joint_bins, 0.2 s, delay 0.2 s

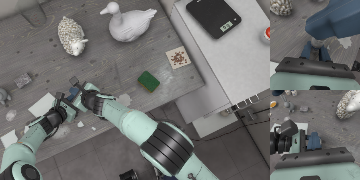R joints -46 56 -25 92 144 10 29, 489 167 135, 56 46 -69, 63 -78 0, 0. L joints 15 48 -4 94 76 36 36, 484 162 45, 45 -62 -65, -81 -59 0, 30. Torso joints 290. Camera 199 24 1018, 23 -9 -97, -34 -94 0

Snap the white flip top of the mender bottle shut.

127 131 126 128 130 131 128 0 128 128 128 128 128 128 128 60 128
